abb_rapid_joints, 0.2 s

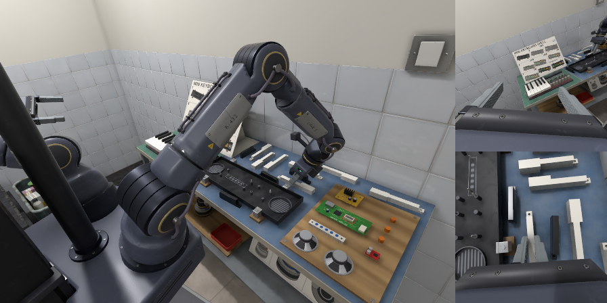R joints 8 49 -32 82 39 57 51, 519 -333 18, 11 44 -89, 97 -25 0, 12. L joints -21 -53 -74 105 17 71 59, 216 486 297, 87 -44 -22, -49 -78 -38, 110. Torso joints 529. Base. Camera -137 -533 546, 70 51 -51, 54 -84 -10
T_ROB_R: MoveAbsJ [8.3,49.5,-31.8,81.9,39.4,57.3,50.6], vmax, fine, tool0;
T_ROB_R: g_MoveTo 12.2;
T_ROB_L: MoveAbsJ [-21.4,-52.8,-74.1,105.0,16.8,71.1,59.1], vmax, fine, tool0;
T_ROB_L: g_MoveTo 110.0;
Set_torso [528.6];
Set_base [0.0,0.0,0.0];

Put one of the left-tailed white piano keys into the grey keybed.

T_ROB_R: MoveAbsJ [8.0,48.9,-32.0,82.1,39.2,57.7,50.9], vmax, fine, tool0;
T_ROB_R: g_MoveTo 0.0;
